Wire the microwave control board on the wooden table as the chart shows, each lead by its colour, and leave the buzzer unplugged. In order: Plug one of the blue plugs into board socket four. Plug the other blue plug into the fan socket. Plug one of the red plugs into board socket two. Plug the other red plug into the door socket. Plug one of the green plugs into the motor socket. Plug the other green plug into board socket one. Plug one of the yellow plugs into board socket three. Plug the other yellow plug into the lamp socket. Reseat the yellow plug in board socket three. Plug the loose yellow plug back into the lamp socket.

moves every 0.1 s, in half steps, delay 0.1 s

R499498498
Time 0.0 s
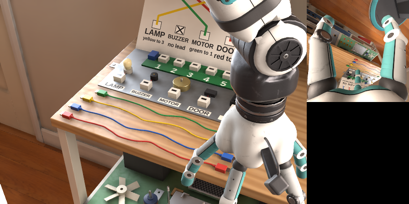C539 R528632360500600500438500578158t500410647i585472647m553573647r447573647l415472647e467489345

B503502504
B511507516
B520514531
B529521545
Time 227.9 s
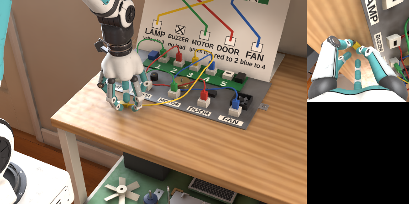C539 R474687485502600499596498472047t500467647i506498645m515521647r479529646l475492647e440551422

R497496499497510490500i502499500
R498498501498504487500i501500500
R497496499497500481500i500501500
R495494498495498476500
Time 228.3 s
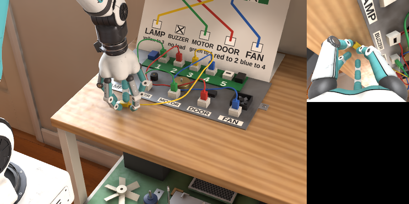C539 R474687485509600497593491465047t500467647i507498645m515521647r479529646l475492647e438551423

R493494499495496476500i499500500
R494494501495496476500
R496494500495498478500
R496496500495498480500
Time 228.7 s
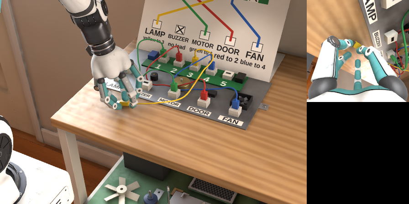C539 R473686485527596494591472468047t500467647i506498645m515521647r479529646l475492647e433550424

R497496499495498487500
hold
R501498497502500499500
hold
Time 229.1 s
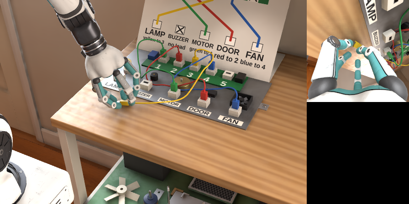C539 R473685486537593492588463470047t500467647i506498645m515521647r479529646l475492647e431551425

hold
R501500497501500502500
R503502496504500512500
R506502495506500521500
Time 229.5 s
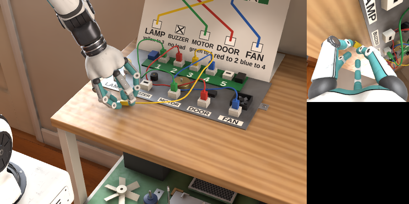C539 R473685485536593492588463469047t500467647i506498645m515521647r479529646l475492647e431551425

R508502494508500525500
R507504496509500527500
R507506496509500527500
R507504496509500527500
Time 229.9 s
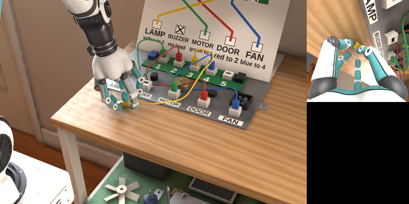C539 R473686485519598497593481468047t500467647i506498645m515521647r479529646l475492647e435550422

R505502497510500524500
R504502496508500521500
R503500496505500513500i501500501
R501500497i502500502
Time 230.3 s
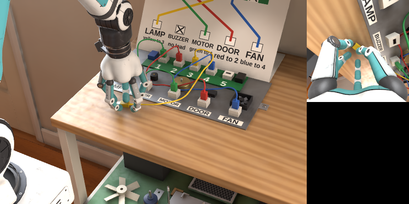C539 R474687485501600504595500467047t500467647i505498645m515521647r479529646l475492647e440551421

Ri503500503
Ri504500503
Rt500506500i506499503
Ri507499503
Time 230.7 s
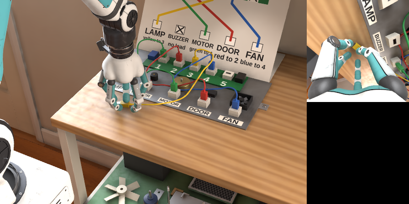C539 R474687485499600505595503467047t500468647i505499645m515521647r479529646l475492647e440551421

Ri508498503
Ri509497503
hold
hold
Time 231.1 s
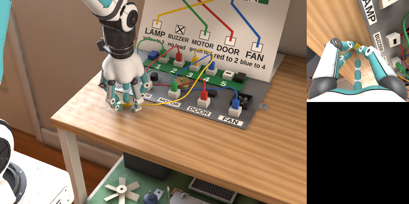C539 R474687485499600504595503467043t500473647i507498645m515521647r479529646l475492647e440551421

Ri505498503
Ri503498503
Ri499499502
Ri496500500
Ri496500500
Ri496500499
Ri498500499
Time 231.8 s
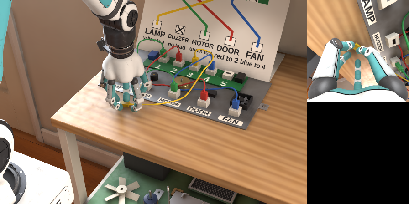C539 R474687485499600505595503467043t500473647i505498646m515521647r479529646l475492647e440551421

R500502496499500498500i501500499
R498500496496500493500i505499501
R496498497495500487500i507499501
R496496500494498479500i508499502
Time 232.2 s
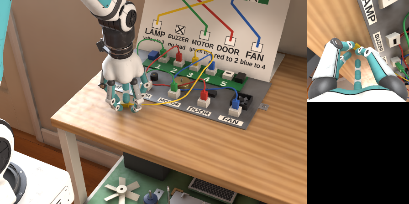C539 R474687485503600503595498467043t500473647i504498644m515521647r479529646l475492647e439550421

R494494501491496473500i508499503
R492494502489494470500
R494494501491492469500i499500501
R494494501491488469500i495501499
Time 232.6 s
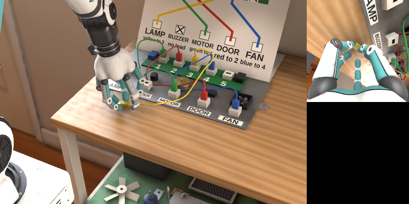C539 R473687485520598497594480471043t500473647i511498646m515521647r479529646l475492647e435550423

R495494503493488472500
R496496502495492482500
hold
hold
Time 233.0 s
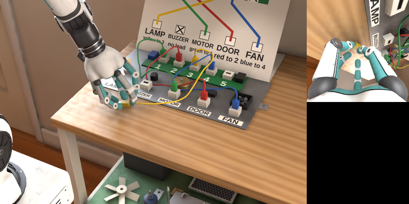C539 R472686486539592495590461480043t500473647i507498646m515521647r479529646l475492647e431551425

hold
hold
Ri505498501r502497500l504501500
Ri506497501r504494501l506502500
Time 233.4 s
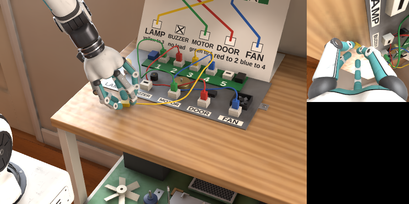C539 R473686486539592495590460480043t500473647i506499645m515521647r479529646l475492647e430551425

Ri506497501
Ri506498500r505494500
Ri507498500r504495499
Ri507498500r503496499
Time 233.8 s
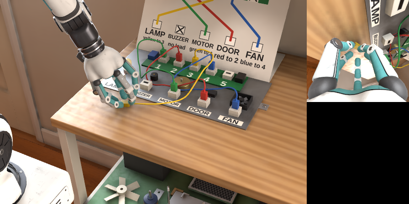C539 R472686486539592495590460480039t500473647i512496646m515521647r482524647l480493647e430551425

hold
Ri503499501
hold
hold
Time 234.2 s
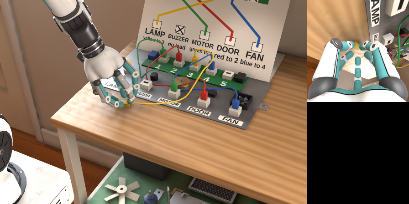C539 R472686486539592495590460480036t500473647i519494646m515521647r485520646l481494647e430551425

R504500498501498511500
R508502498503494523500
R510504497503494528500
R508506498502494526500
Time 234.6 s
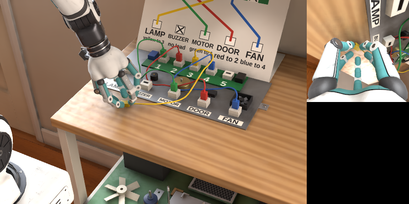C539 R473686486529596496594471482036t500473647i519494647m515521647r485520646l481494647e432550424

R506506499502494526500
R508504498503494528500
R508506498503494528500
R506506499503494523500t500501500
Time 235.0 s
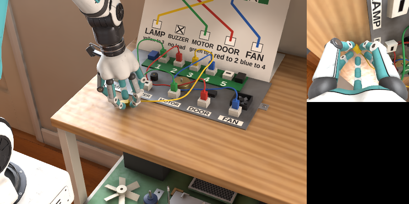C539 R474688486509600499599491486036t500473647i519494647m515521647r485520646l481494647e438551424

R504504500503496514500
hold
R501498497t500501500
hold
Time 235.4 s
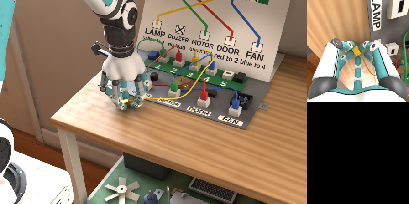C539 R474689487500600500599500488035t500474647i519494647m515521647r485520646l481494647e441553424

hold
Rt500499500
Rt500498500
Rt500496500
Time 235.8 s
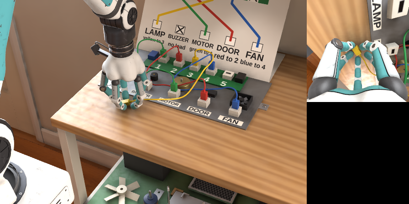C539 R474689487500600500599500488035t500474646i519494647m515521647r485520646l481494647e441553424

Rt500496500
Rt500498500
Rt500501500
hold
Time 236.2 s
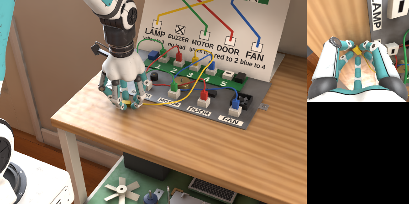C539 R474689487500600500599500488038t500471647i519494647m515521647r485520646l481494647e441553424

Rt500501500
hold
hold
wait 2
R501492497
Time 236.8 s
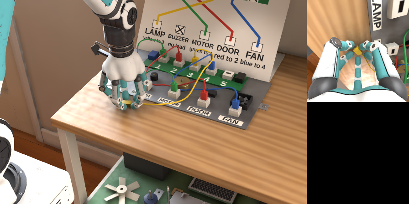C539 R474689487500600500599500488037t500472647i519494647m515521647r485520646l481494647e441553424

R499486498
R499480498
R501474497
R505472497
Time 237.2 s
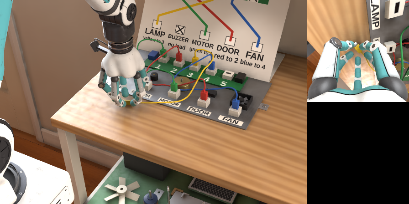C539 R474685487500600500599500488037t500472647i519494647m515521647r485520646l481494647e440552423

R510474497
R507484496
hold
R499498498
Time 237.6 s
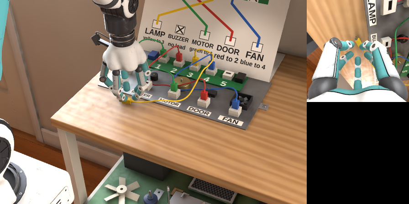C539 R476681486500600500599500488037t500472647i519494647m515521647r485520646l481494647e439550420

hold
Rt500498500i496501500r498503499l496499500
R501498497
Rt500498500i496501500r497504500
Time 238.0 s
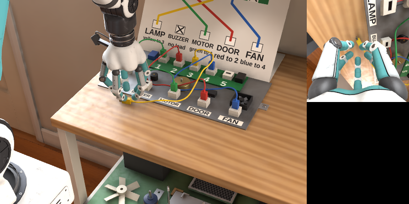C539 R476681487500600500599500488039t500471647i517494647m515521647r484521646l479493646e439550420

Ri496501500r496505501
Ri496501500r496505501
Ri496501500r497504501
Ri496501500
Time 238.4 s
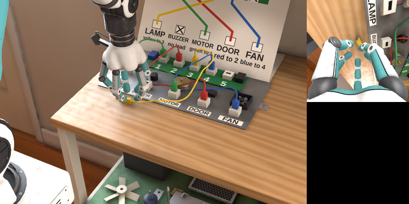C539 R476681486500600500599500488043t500470647i514495647m515521647r481526646l477493647e439550420

Ri496502500
Ri495502499
Ri495502498
hold
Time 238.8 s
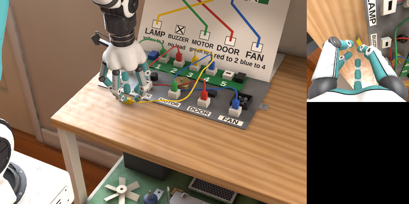C539 R476681486500600500599500488044t500470647i509497647m515521647r480527647l477493647e439550420

hold
R502502504500512500500
R502506508501526502500
R503508510501532502500
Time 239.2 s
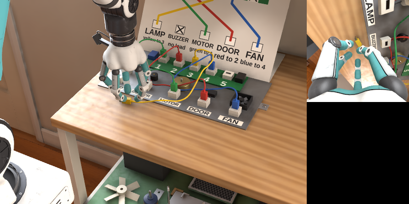C539 R476682487500600500598500482044t500470647i506498646m515521647r480527647l477493647e439550421

R505508511501532502500
R504508512501532502500
R502510508500530500500
R502512504500518500500
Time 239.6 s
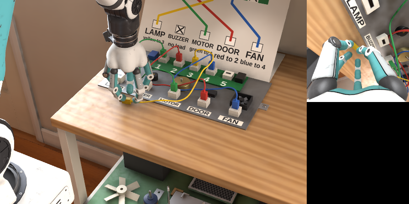C539 R476684490499600500590501456044t500470647i506498646m515521647r480527647l477493647e441553424

R503514501
R502514499
R498510496
R499502494
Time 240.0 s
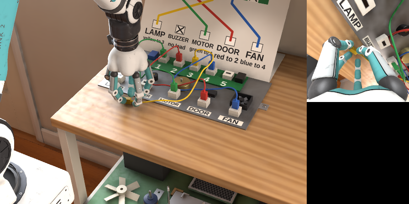C539 R477687491499600500588501453044t500470647i506498646m515521647r480527647l477493647e442554426

R498498492
R499494489
R498492487
R497492486
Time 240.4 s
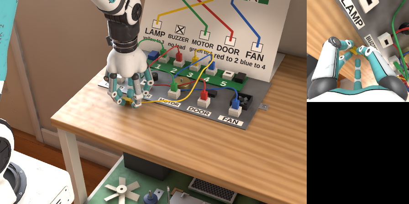C539 R476687489499600500589501454044t500470647i506498646m515521647r480527647l477493647e442553425

R497496486
R498496487
R497498486
R496500484
